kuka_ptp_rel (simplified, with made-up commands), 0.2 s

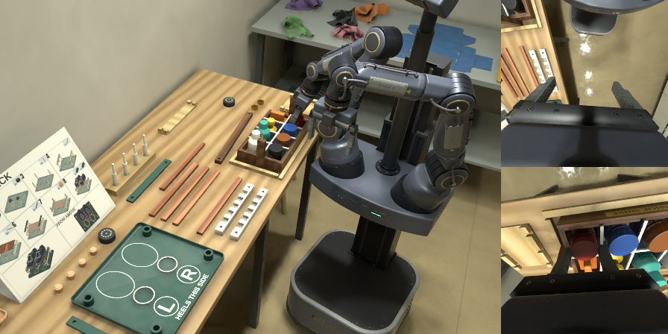R joints 84 -38 -31 146 -3 35 -33, -11 -387 81, 4 -27 -96, 99 16 0, 51. L joints -46 33 10 64 -17 100 54, 370 -72 321, 0 0 -100, 0 100 0, 110. Torso joints 447. Base. Camera 1483 401 1175, -65 -43 -63, -58 81 5

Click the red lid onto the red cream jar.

R: PTP_REL {A1 -0.78, A2 1.04, A3 -1.01, A4 0.49, A5 0.09, A6 -1.63, A7 -0.42}
R: GRIP(41.1)
